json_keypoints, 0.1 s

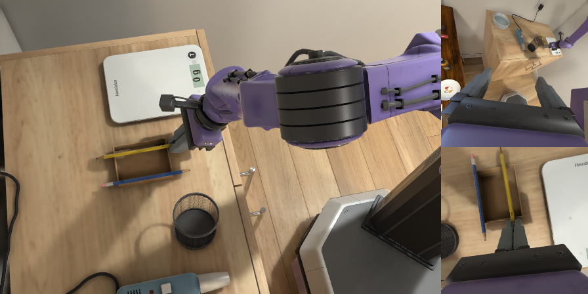R 258 -599 25, 31 -36 -88, -70 -71 4, 7. L 480 36 321, 6 -77 -64, -90 -31 30, 94. Camera 612 -340 952, -39 -18 -90, -54 84 7
{"right": {"points": [221.3, -556.2, 130.7, 267.4, -589.5, 24.2, 248.7, -608.3, 25.3]}, "left": {"points": [472.9, 127.8, 397.5, 428.3, 17.6, 338.2, 531.0, 53.4, 303.9]}}

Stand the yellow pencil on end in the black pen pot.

{"right": {"points": [219.6, -556.5, 160.8, 267.2, -589.0, 55.1, 254.6, -604.6, 56.1]}, "left": {"points": [472.8, 127.9, 397.6, 428.2, 17.7, 338.3, 530.9, 53.5, 304.1]}}
